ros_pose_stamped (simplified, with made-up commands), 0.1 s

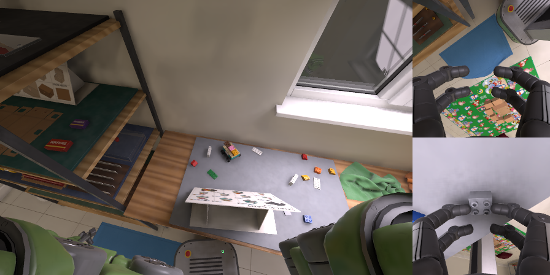R 124 -583 30, -12 27 -96, -91 -41 0, 27, tips 18 -22 131, 18 21 131, -18 21 130, -18 -21 131. L 150 456 111, 0 0 -100, -76 -66 0, 34, tips 19 25 131, 18 -25 131, -18 -24 130, -18 24 130. Base. Camera 106 -5 882, 61 -3 -79, -5 -100 0
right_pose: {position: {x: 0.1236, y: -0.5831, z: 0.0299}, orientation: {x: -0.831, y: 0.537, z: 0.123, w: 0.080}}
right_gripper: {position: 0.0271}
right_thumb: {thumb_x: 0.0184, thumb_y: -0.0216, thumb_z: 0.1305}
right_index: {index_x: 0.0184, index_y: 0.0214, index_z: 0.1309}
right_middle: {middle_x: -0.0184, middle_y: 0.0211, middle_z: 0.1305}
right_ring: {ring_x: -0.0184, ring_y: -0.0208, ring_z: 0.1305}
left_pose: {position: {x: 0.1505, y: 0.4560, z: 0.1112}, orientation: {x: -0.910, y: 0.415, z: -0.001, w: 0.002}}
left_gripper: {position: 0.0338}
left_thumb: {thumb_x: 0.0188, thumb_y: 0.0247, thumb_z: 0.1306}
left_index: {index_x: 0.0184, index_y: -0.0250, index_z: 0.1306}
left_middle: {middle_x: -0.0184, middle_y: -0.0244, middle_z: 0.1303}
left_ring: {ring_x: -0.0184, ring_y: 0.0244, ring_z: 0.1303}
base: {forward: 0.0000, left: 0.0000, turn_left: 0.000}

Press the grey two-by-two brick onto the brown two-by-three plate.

right_pose: {position: {x: 0.1236, y: -0.5832, z: 0.0298}, orientation: {x: -0.831, y: 0.537, z: 0.123, w: 0.080}}
right_gripper: {position: 0.0229}
right_thumb: {thumb_x: 0.0184, thumb_y: -0.0236, thumb_z: 0.1305}
right_index: {index_x: 0.0184, index_y: 0.0225, index_z: 0.1309}
right_middle: {middle_x: -0.0184, middle_y: 0.0161, middle_z: 0.1305}
right_ring: {ring_x: -0.0184, ring_y: -0.0158, ring_z: 0.1305}
left_pose: {position: {x: 0.1505, y: 0.4562, z: 0.1111}, orientation: {x: -0.910, y: 0.415, z: -0.001, w: 0.002}}
left_gripper: {position: 0.0339}
left_index: {index_x: 0.0184, index_y: -0.0247, index_z: 0.1307}
left_middle: {middle_x: -0.0184, middle_y: -0.0242, middle_z: 0.1297}
left_ring: {ring_x: -0.0184, ring_y: 0.0243, ring_z: 0.1297}
base: {forward: -0.0001, left: 0.0001, turn_left: 0.000}
